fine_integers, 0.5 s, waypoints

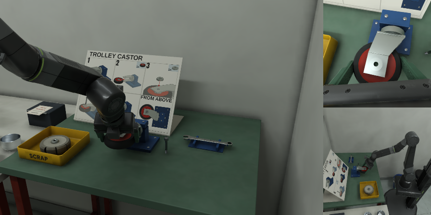R 565 12 69, 49 27 -83, 48 -88 0, 99. Base. Camera -78 -539 518, 79 48 -38, 52 -85 0
56532,1171,6879,-27856,-7174,-8501,9916,0,0,0

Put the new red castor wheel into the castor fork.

56473,1140,6951,-27852,-7171,-8516,11000,0,8,0
